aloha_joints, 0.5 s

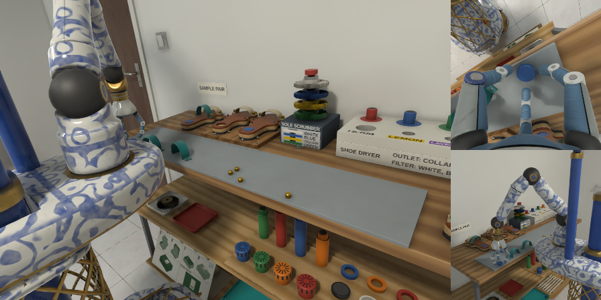R joints -54 34 -1 114 1 32 22, 313 336 36, 0 0 -100, 86 50 0, 50, tips 0 -33 147, 28 17 147, -29 17 147. Torso joints 541. Base. Camera -159 -640 370, 66 64 -40, 66 -74 -10
[-0.944, 0.586, -0.022, 1.991, 0.020, 0.563, 0.381, 0.35, 0.000, -0.033, 0.147, 0.028, 0.017, 0.147, -0.029, 0.017, 0.147, 0.541, 0.000, 0.000, 0.000]

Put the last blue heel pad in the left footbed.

[-0.940, 0.619, -0.020, 1.992, 0.021, 0.528, 0.378, 0.35, 0.000, -0.033, 0.147, 0.029, 0.017, 0.147, -0.029, 0.017, 0.147, 0.541, 0.000, 0.000, 0.000]
